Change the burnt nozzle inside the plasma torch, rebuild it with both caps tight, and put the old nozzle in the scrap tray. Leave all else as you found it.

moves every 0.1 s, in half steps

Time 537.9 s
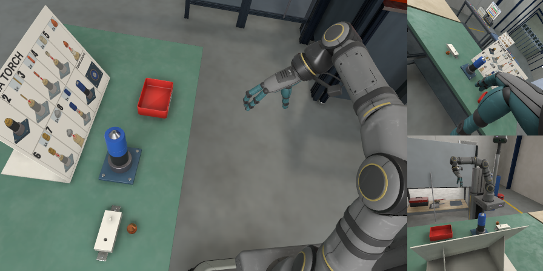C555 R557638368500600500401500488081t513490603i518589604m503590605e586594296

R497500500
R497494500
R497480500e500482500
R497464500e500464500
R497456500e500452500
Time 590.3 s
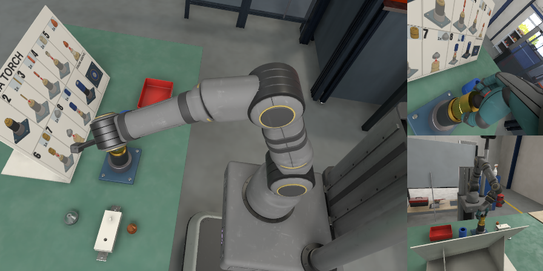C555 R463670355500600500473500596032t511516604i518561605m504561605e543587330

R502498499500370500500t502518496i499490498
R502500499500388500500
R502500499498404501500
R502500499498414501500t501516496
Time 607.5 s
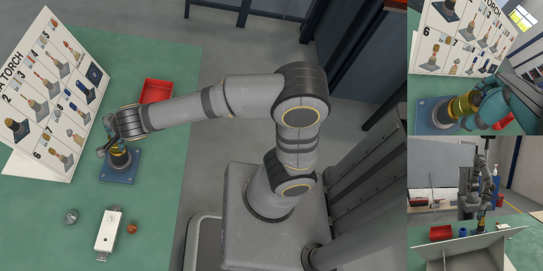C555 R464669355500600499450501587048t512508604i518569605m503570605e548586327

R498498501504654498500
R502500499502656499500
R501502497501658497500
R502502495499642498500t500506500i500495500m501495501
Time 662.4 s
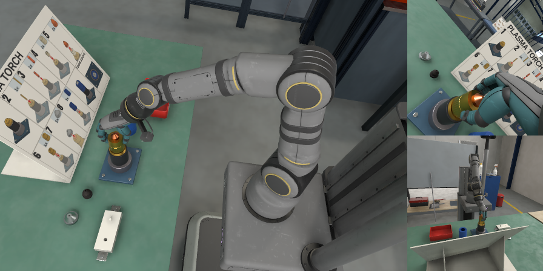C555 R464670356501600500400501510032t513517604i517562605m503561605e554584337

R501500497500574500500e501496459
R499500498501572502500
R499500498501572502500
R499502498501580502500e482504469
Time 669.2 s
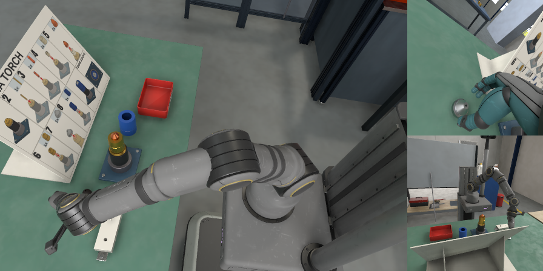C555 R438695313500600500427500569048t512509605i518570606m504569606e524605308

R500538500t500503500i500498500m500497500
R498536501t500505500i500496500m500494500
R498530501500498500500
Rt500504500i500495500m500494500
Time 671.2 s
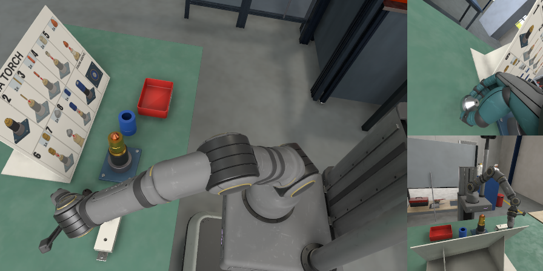C555 R439691315500600500438500578029t513516604i517559605m503558606e524606307

R531364552500532500500
R536354562500530500500
R539354568499530498500
R548364581499532498500
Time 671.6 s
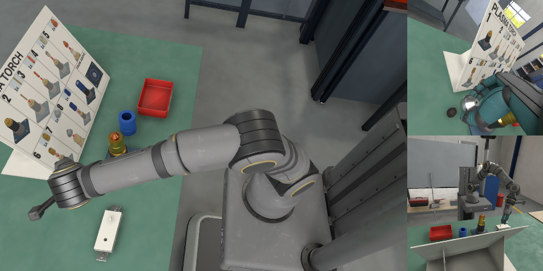C555 R444668324499600500452500588029t513516604i517559605m503558606e532596312

R555382595499534498500
R569414613500534500500
R576448627500532500500
R574482624502530499500
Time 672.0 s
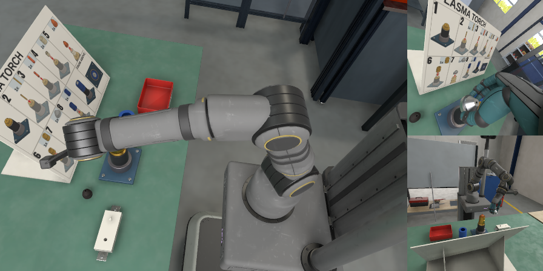C555 R455654343499600500469500595029t513516604i517559605m503558606e541589319

R565504610501526497500
R547520579501520497500
R531528552499514498500
R515522529500508500500
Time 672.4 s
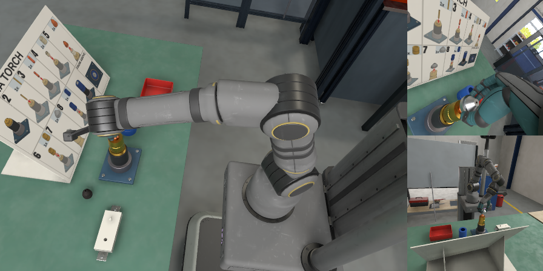C555 R463658355500600500480500598029t513516604i517559605m503558606e545587323

R506514512
hold
hold
hold
R500506500
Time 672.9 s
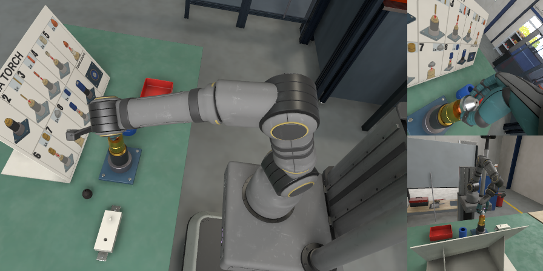C555 R463659356500600500481500598029t513516604i517559605m503558606e545587323

R500512500t500513497
R500518500
R500518500
R498518501
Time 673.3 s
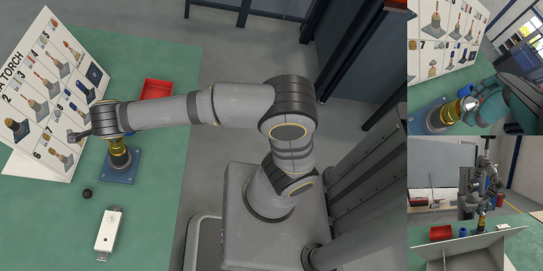C555 R463661356500600500481500598029t512516604i517559605m503558606e544587323

R498516501
R498514501
R501512502
R501510502
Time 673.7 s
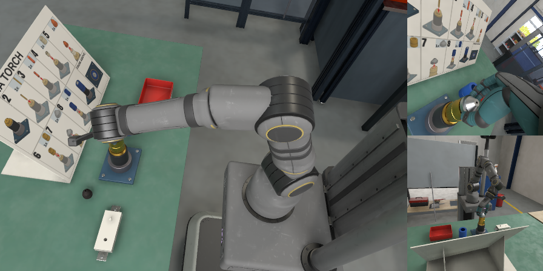C555 R463664356500600500481500598029t512516604i517559605m503558606e543588323

hold
hold
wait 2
R500502500500496500500t500506499i500496499m500498499
R500502500500492500500t500501500i500500501m500499500
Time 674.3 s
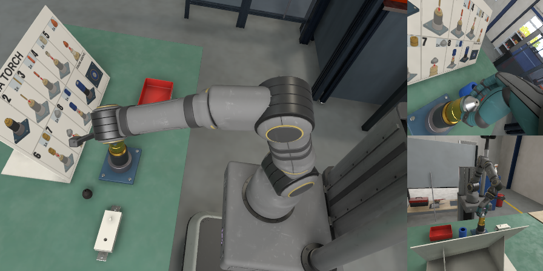C555 R463664356500600500480500598030t512516604i518559605m503558605e543588323

R500502500500490500500t500499500i500501500m500501500
R500500500
R498488501499492498500t500499500i500501499m500501500
R499472503500490500500t500498500i500502500m500502500
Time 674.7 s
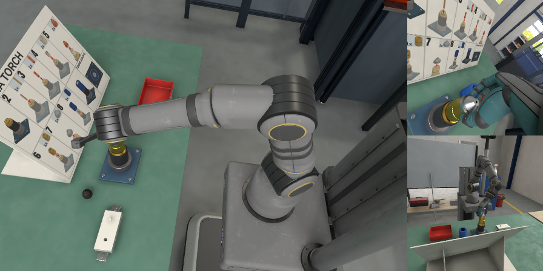C555 R463664356500600500476500597033t512514604i518561605m503559606e544587323

R500450504500482500500t500492500i500509500m500510500
R500440509500472500500t500487500i500514500m500515500
R501456520500456500500t500486500i500516500m500517500
R501484533500438500500t500491500
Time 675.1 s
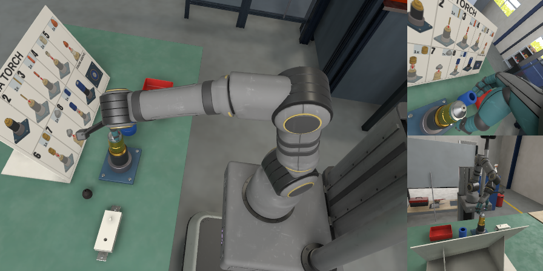C555 R463656357500600500459500591061t512502604i518576605m503575606e550585326

R503518546500420500500
R502538553497406499500
R503544555500406500500t501500500
R502542553501414502500
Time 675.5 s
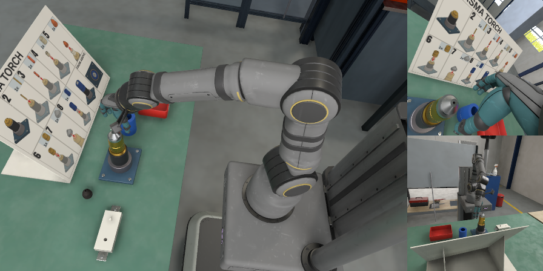C555 R464661365502600499420502559067t513499604i518579605m503579606e554584330

R501538551502422504500
R500538549501426502500e481508546
R500538549501424502500e478514563
R500538549499422503500e476518575
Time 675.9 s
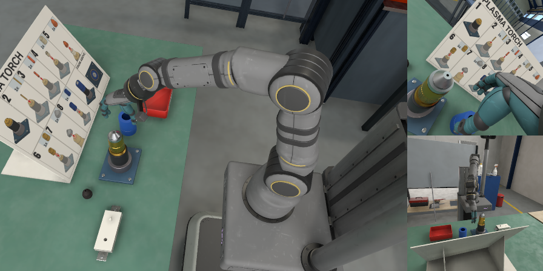C555 R464668373502600500402502521067t513500604i518579605m503579606e552585336

R500542552499414503500
R499548559497400504500
R500552561497394504500
R501550560497398504500
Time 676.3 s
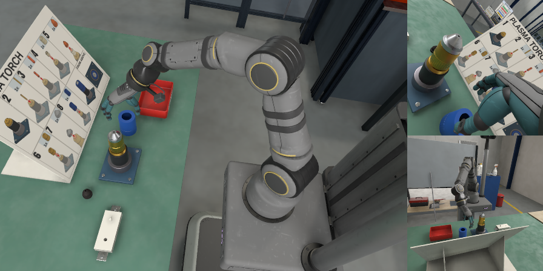C555 R464676382501600500405501467067t513500604i518579605m503579606e545591351

R503544550499414503500
R504534538499436503500
R502522526501458502500
R502512513500476500500
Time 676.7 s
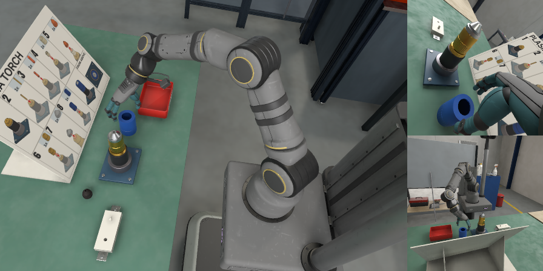C555 R464681388500600500423500436067t513500604i518579605m503579606e539601363

R500504504500490500500
hold
R500500500
hold
R500502500
R500512500
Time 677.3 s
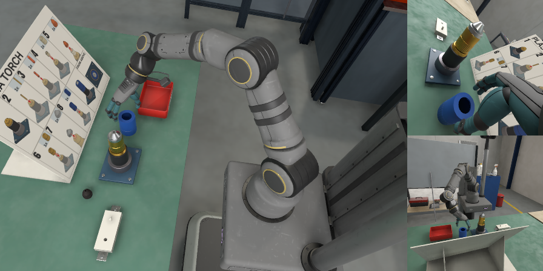C555 R464682388500600500425500434067t513500604i518579605m503579606e538602364

R499524498
R498538496
R498544496t500504500i500498500m501498500
R501542497t500506500i500495500m501495500
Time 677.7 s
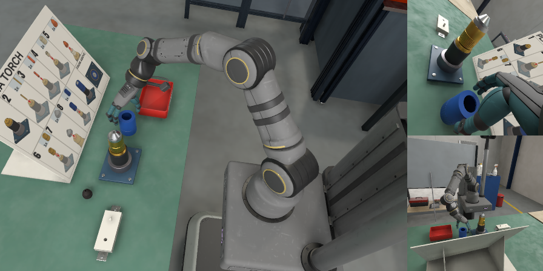C555 R464687388500600500425500434066t513500604i518578605m503578606e537604366

R502534499t500506500
R500522500t500506500i500495500m500495500
Rt500506500i500495500m500495500
Rt500505500i500495500m500495500
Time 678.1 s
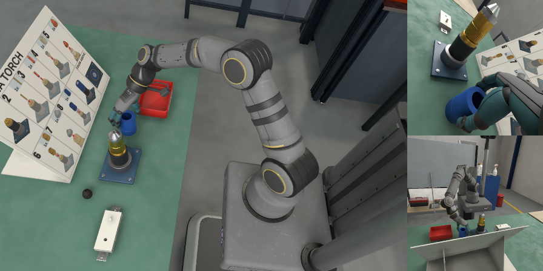C555 R464691388500600500425500434052t513507604i518572605m504572606e536605367

Rt500505500i500495500m500495499
Rt500499500i500499500m500495499
Rt500503500i500499500m500499500
Rt500511500i500494500m500498500
